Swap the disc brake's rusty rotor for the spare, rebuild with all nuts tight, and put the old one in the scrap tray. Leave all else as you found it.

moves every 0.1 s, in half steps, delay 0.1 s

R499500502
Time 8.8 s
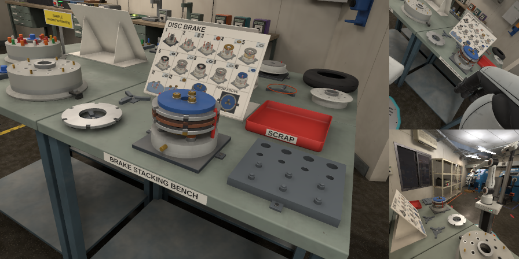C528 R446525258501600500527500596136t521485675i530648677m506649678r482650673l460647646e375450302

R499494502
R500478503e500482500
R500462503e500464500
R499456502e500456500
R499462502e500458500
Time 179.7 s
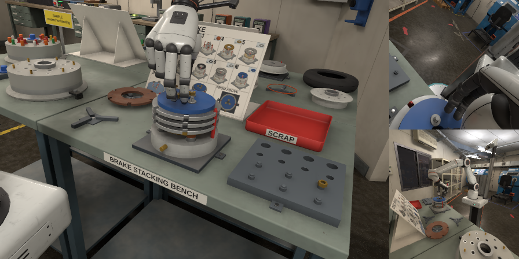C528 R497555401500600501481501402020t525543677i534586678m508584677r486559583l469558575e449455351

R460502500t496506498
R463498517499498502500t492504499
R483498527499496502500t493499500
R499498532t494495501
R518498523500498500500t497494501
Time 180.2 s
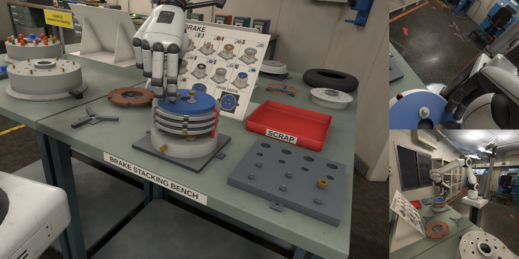C528 R491555405500600500483500401011t518552675i534586678m508584677r486559583l469558575e447456353

R529498514500498500500t500494502
R523500512t501495502
R509502514t503496502
R503500510t503499500m500501500r500500501l500499501
R499498502t503501499r500499503l501498504
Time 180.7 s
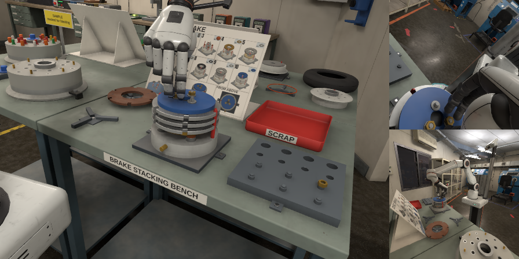C528 R496555410500600500484500401019t518545677i534586678m508584677r486559583l469558575e450459357

Rm501502501l501498505
Rt502501500r500499503l501499506
R501498498500498500500r500500503l501499505
R500500500500492500500i499501500r500500503l500500503
R498502499500478500500r500500503l500500502
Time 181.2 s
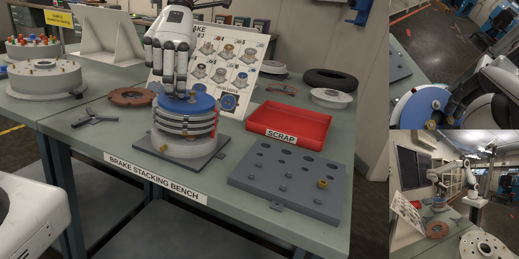C528 R496555410500600500486500401018t521546676i534586678m509586678r486558589l470555583e450459357

R497496498500442500500r499500503l500500502
R497488498502404501500r499500503
R497484498503388500500r500500503
R495488496501386498500r500499502
R497496498500388497500
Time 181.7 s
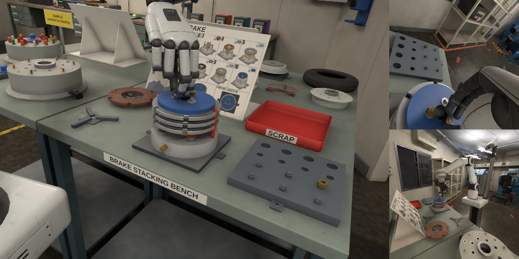C528 R496554410499600501565501424019t521546676i533587678m509586678r486558593l469555585e437448343

R497504498501392498500
R495508496500398500500
R496508495503404500500
R498506496503422500500
R498502496503462500500
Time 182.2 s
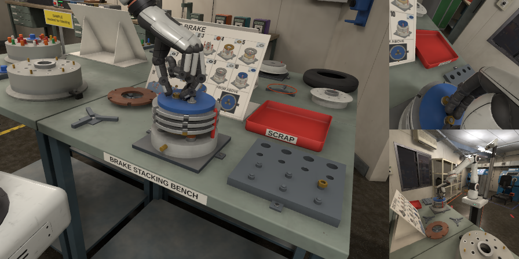C528 R495556409499600499600501506019t521546677i533587678m509586678r486557594l469555585e429441320

hold
hold
R500500497501500498500
Ri501499500
hold
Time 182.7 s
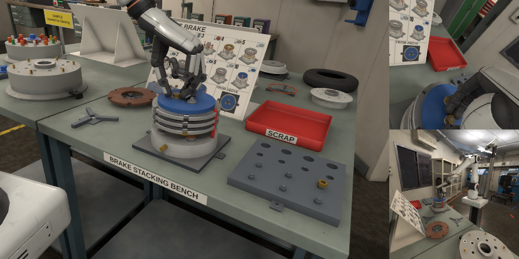C528 R495556409500600500599500510019t521546676i534587678m509586678r486557594l469555585e428440318

R500500500500504500500t500505500i500495500m500494500
R500500500500508500500i500494500
R498502499500512500500
R498502499500516500500t500503499i499498499m499497498
R498502499500536500500t502513496i498495498m499492496r500500497l501500497
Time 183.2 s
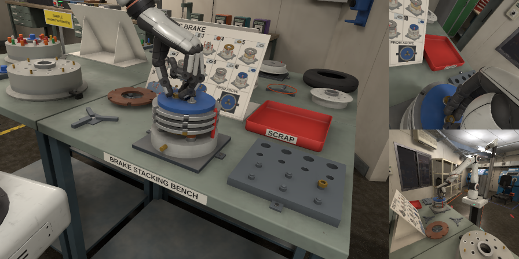C528 R495556409500600500600500501011t521550677i534581678m509583679r486557594l469555585e429441321

R499502502500570500500t503522492i498490496m499488494r500500496l501501496
R500500503500594500500t503525491i498488496m499486494r500500496
R502500504499606502500t503524491i498489496m499485493r500500496l501501496
R503502502499608502500m499484493r500501496
R504506501497610500500t503520493r500501496l501501497
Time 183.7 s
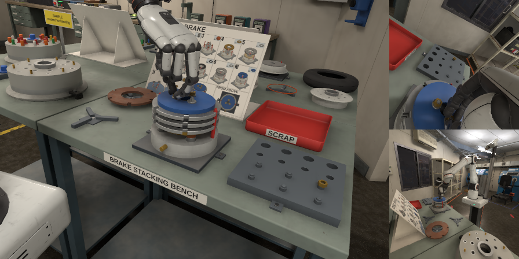C528 R495555410501600502567501426000t521563672i533575676m508580677r486557587l470557579e436448343

R504510501499608502500m500489494r500501496l500501497
R504510501499608502500
R504510501500608503500t503510496i499496498m500490495r500501496l500501497
R506510499500608503500t503508497i499497499m500490496l500501497
R504510498500610503500t504506498m500490496r500501497l500501497
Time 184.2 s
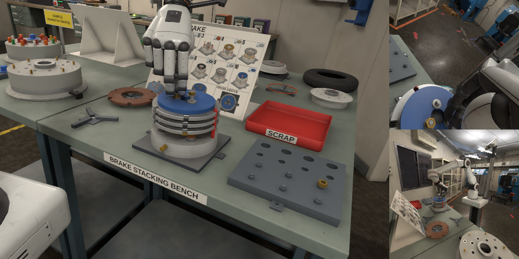C528 R496555410501600500471500404000t518563672i533574675m509582678r486559582l469559574e452460358

R502510497502610501500r499502498l500501498
R501510498502608501500t506504499i499501500m499489496
R501512498502608501500t505500500i500502500m499491496
R504510498504592501500t505501500l501500501
R501510498504552501500t506501500i499499500m500491496
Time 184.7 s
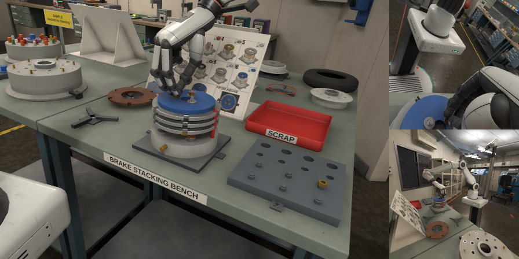C528 R497555409500600499404500471000t516564671i533575675m508582678r485560580l469560573e462461351

Rt506503500i499498500r500501501l501499501
Rt506504499m500489496r500500501
Rt506505499
Rt506506498i499498499m499488495
R502510501m499489495
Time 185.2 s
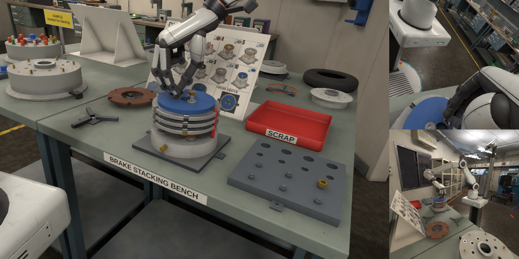C528 R497555409500600500403500478000t517564672i533574675m509582678r486560581l469559574e462460350

Rt505499501i499503501m500493497r500499502l501499502
Rt504488504i501509502m500501499r500498509l501498508
Rt504483505i501512503m500504500r500498507l501498506
Rt504480505i501513503m500504500l500499503
Rt503478505i500510502r500500503l500500502
Rt502481504i500503500l500500502
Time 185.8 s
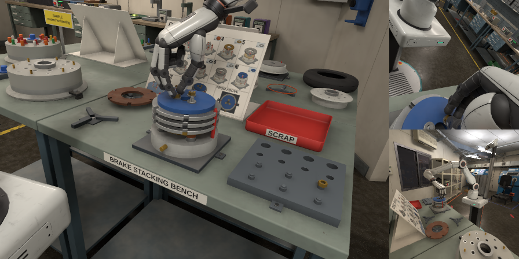C528 R497555410500600500403500478015t521550676i534587678m509586678r486558589l469556580e462460350

Rt500497501i500500499r500500503l500500502
Rt499500500i500499500r500500503l501500502
R501496498t498501500
R502488497500496500500t498501500r500499502l501499502
R514470491500486500500t498501500
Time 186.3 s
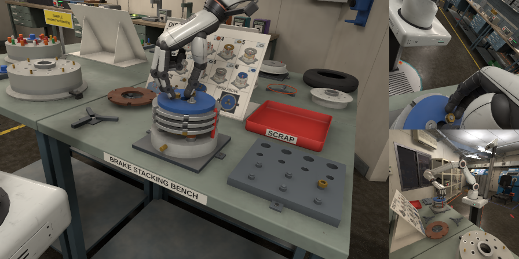C528 R497555409500600500403500477021t522545677i534587678m509588679r486558594l470556584e462460350

R531460481500472500500
R562470464499454502500
R585486453498440503500t500501500
R595494449496434502500
R598498445496432499500
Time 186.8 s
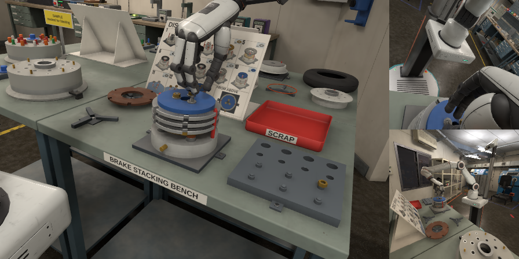C528 R515548400498600501423499436019t521546677i534587678m509587678r486557594l470555585e467465353

R600498442496430499500
R607498440496426499500
R611504438494424498500
R611514438494426498500
R603534442495434496500
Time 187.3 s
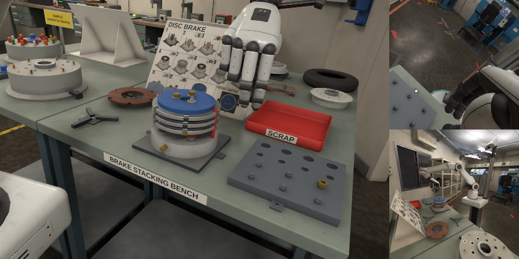C528 R544550384497600497480497402019t521546677i534587678m509587678r486557594l470555585e472468352

R596554444498442496500
R590570449499450494500
R586578451499456494500
R578576455499460494500
R570570460501462496500
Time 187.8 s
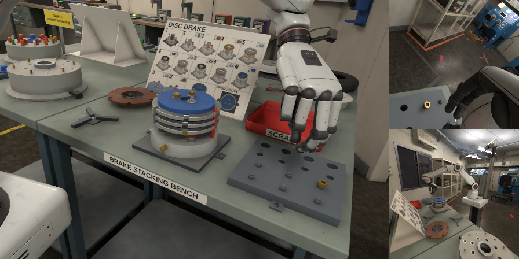C528 R569569370499600495527495404019t521546677i534587678m509587678r486557594l470555585e478470348

R555554466501470496500
R540540473501478496500
R521520485501486496500
R505508494
R498500499
